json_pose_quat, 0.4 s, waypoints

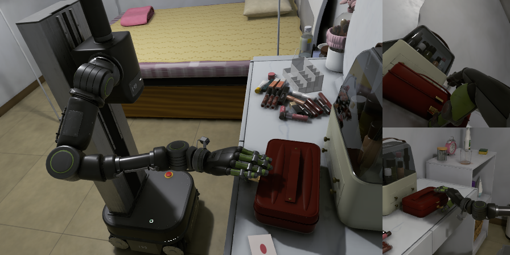R 551 -311 60, 84 -12 -53, 50 -24 83, 83, tips 16 -2 113, 25 100 110, 7 102 114, -11 102 110, -29 98 91. Camera 571 -795 586, -26 75 -61, 96 22 -14
{"arm": {"position": [0.551, -0.311, 0.060], "rotation": [0.337, 0.707, 0.516, 0.348], "gripper": 0.083, "thumb": [0.016, -0.002, 0.113], "index": [0.025, 0.100, 0.110], "middle": [0.007, 0.102, 0.114], "ring": [-0.011, 0.102, 0.110], "little": [-0.029, 0.098, 0.091]}}

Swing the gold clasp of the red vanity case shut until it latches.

{"arm": {"position": [0.556, -0.311, 0.076], "rotation": [0.336, 0.707, 0.516, 0.348]}}
